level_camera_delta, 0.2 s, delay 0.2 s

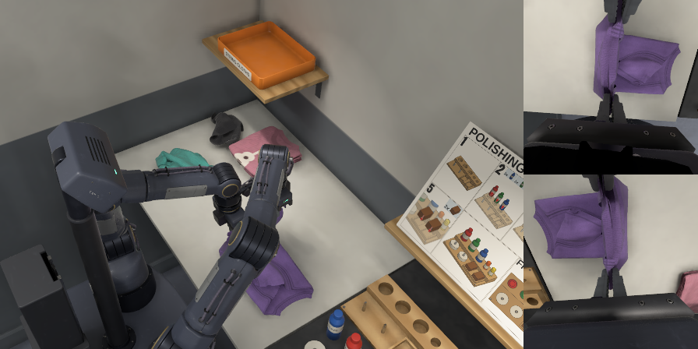R 71 1247 1066, 5 100 3, -56 0 83, 7. L -40 1247 993, 10 99 7, 55 0 -84, 4. Base. Camera 1404, 2 72 70, 100 -3 0

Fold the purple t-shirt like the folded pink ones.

R500500500500500500499 L500500500500500500499 B500464500
